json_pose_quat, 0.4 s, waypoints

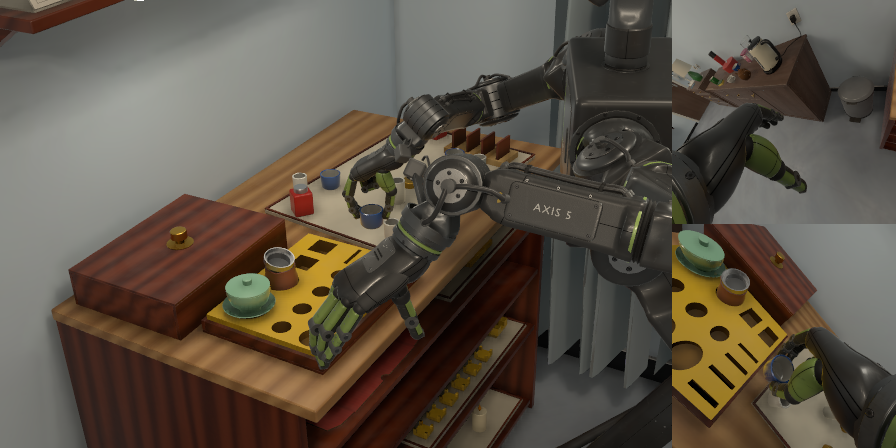R 440 -167 910, 0 -1 -100, 99 -12 0, 37, tips 15 20 124, 24 73 125, 6 72 125, -10 43 56, -22 42 51. L 341 489 1097, 0 0 -100, -92 -38 0, 96, tips 15 12 123, 21 -106 124, 4 -106 125, -13 -107 122, -28 -104 102. Base. Camera 185 1368 1750, 18 -86 -49, -98 -18 -6
{"right": {"position": [0.440, -0.167, 0.910], "rotation": [0.003, 0.750, 0.662, -0.002], "gripper": 0.037, "thumb": [0.015, 0.020, 0.124], "index": [0.024, 0.073, 0.125], "middle": [0.006, 0.072, 0.125], "ring": [-0.010, 0.043, 0.056], "little": [-0.022, 0.042, 0.051]}, "left": {"position": [0.341, 0.489, 1.097], "rotation": [0.000, -0.832, 0.555, 0.000], "gripper": 0.096, "thumb": [0.015, 0.012, 0.123], "index": [0.021, -0.106, 0.124], "middle": [0.004, -0.106, 0.125], "ring": [-0.013, -0.107, 0.122], "little": [-0.028, -0.104, 0.102]}, "base": [0.000, 0.000, 0.000]}

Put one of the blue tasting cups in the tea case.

{"right": {"position": [0.431, -0.067, 0.907], "rotation": [0.005, 0.749, 0.662, 0.001], "gripper": 0.024, "thumb": [0.017, 0.033, 0.121], "index": [0.023, 0.066, 0.124], "middle": [0.006, 0.066, 0.123], "ring": [-0.010, 0.044, 0.055]}, "left": {"position": [0.341, 0.490, 1.097], "rotation": [0.001, -0.829, 0.559, 0.001]}}
